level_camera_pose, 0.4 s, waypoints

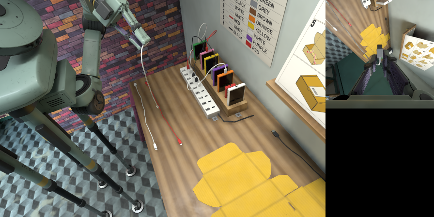R -132 310 537, 54 72 -42, 81 -59 2, 15. Base. Camera 798, -16 75 64, 98 20 0
R467577384554572458581441502015 B500500500

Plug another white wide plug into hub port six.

R485582350535568436588453498012
